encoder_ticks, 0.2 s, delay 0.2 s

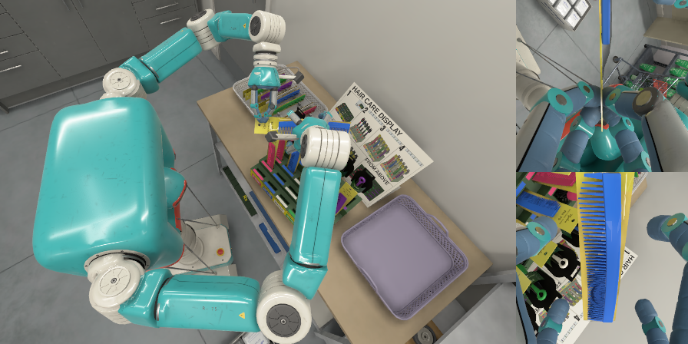R joints 89 40 -40 88 97 -78 40, 498 -11 474, 22 68 -70, 80 29 53, 88, tips 0 -50 123, 51 0 123, 0 51 123, -50 0 123. L joints 87 53 -47 96 -52 79 9, 408 67 451, -18 -69 -71, 56 -66 50, 0, tips 0 6 122, 6 0 122, 0 -6 122, -6 0 123. Torso joints 504. Base. Camera 276 -353 981, 14 44 -89, 97 -23 4
3060,2501,1591,3053,3151,1160,2503,88,0,-50,123,51,0,123,0,51,123,-50,0,123,3038,2653,1512,3138,1459,2951,2152,0,0,6,122,6,0,122,0,-6,122,-6,0,123,504,0,0,2048

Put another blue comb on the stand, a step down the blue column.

3058,2494,1587,3051,3146,1167,2502,88,0,-51,123,51,0,123,0,51,123,-51,0,123,3038,2654,1513,3139,1459,2951,2152,0,0,-13,108,-22,0,98,0,22,99,22,0,99,504,0,0,2048
